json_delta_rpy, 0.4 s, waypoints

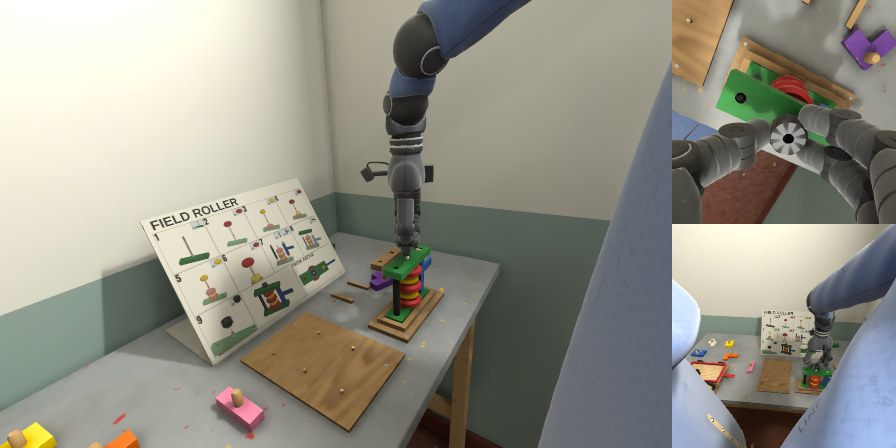R 535 317 172, 0 -1 -100, 100 3 0, 19, tips 0 -20 176, 15 21 178, -15 21 178. Base. Camera -71 275 423, 90 28 -32, 28 -96 -7

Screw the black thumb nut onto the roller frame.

{"arm": {"position": {"x": -0.3, "y": -0.4, "z": 2.9}, "grip": 0.02, "thumb": {"thumb_x": 0.0, "thumb_y": 11.4, "thumb_z": -4.3}, "index": {"index_x": 0.0, "index_y": -8.3, "index_z": -2.6}, "middle": {"middle_x": 0.0, "middle_y": -9.4, "middle_z": -2.8}}, "base": {"forward": -0.1, "left": -0.1, "turn_left": 0.0}}
